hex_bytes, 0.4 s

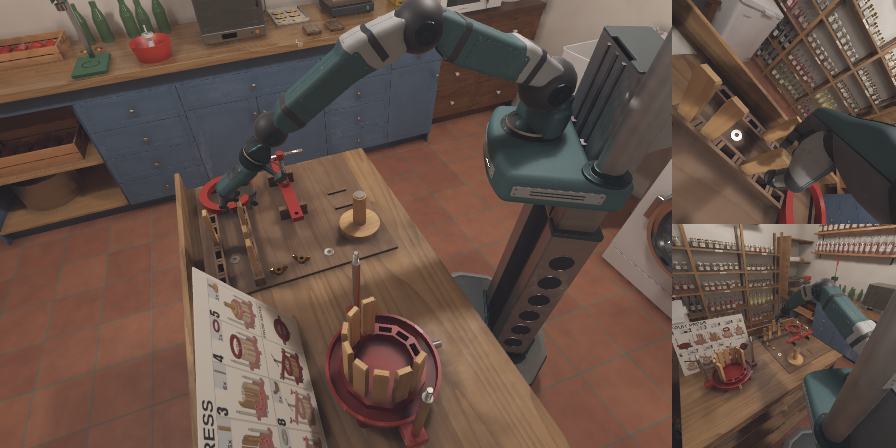R -273 638 691, -5 99 14, -94 0 -33, 22, tips 15 21 124, 15 73 126, 6 44 74. Base. Camera 774, -3 71 70, 100 5 0

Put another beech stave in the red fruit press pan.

800800800800800800DB280084580080279C801800800800800800800
